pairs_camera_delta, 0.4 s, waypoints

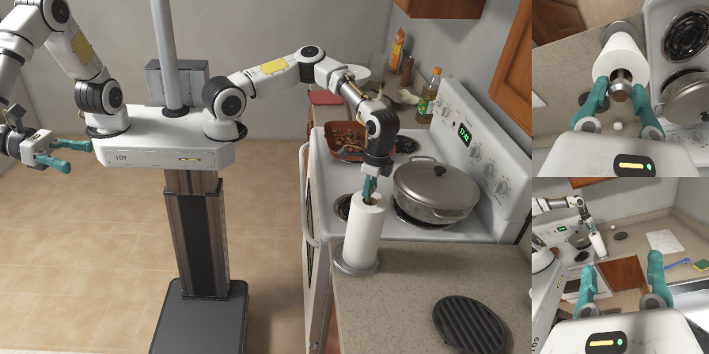R -381 -42 774, 97 23 2, -11 52 -85, 72. L 282 30 1048, 0 81 59, 54 -49 68, 31. Camera 1838, 0 -81 -59

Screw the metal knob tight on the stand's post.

R: position x=+0 y=+0 z=+0 rotation rx=+0.0 ry=+0.0 rz=-0.1 | L: position x=-1 y=+0 z=+0 rotation rx=+0.0 ry=-0.3 rz=-0.2 grip=+14
